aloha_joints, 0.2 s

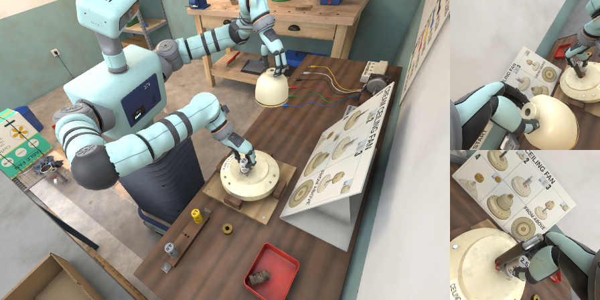R joints 106 51 -82 106 -147 96 -120, 565 -78 120, 0 0 -100, 99 -12 0, 17, tips 12 23 104, 19 52 106, 4 53 105. L joints 94 60 -37 95 117 -111 61, 567 160 293, 0 0 -100, -88 48 0, 28, tips 13 -19 105, 18 -59 105, 4 -59 105. Torso joints 174. Base. Camera 769 -466 646, -39 57 -72, 89 45 -13
[1.638, 1.046, -0.641, 1.659, 2.044, -1.937, 1.072, 0.35, 0.013, -0.019, 0.105, 0.018, -0.059, 0.105, 0.004, -0.059, 0.105, 1.847, 0.897, -1.426, 1.857, -2.560, 1.678, -2.090, 0.21, 0.012, 0.023, 0.104, 0.019, 0.052, 0.106, 0.004, 0.053, 0.105, 0.174, 0.000, 0.000, 0.000]

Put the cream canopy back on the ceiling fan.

[1.641, 1.045, -0.642, 1.654, 2.045, -1.938, 1.070, 0.16, 0.015, -0.039, 0.099, 0.017, -0.046, 0.101, 0.004, -0.053, 0.103, 1.835, 0.891, -1.431, 1.854, -2.566, 1.669, -2.084, 0.02, 0.014, 0.049, 0.094, 0.018, 0.038, 0.101, 0.005, 0.040, 0.100, 0.174, 0.000, 0.000, 0.000]
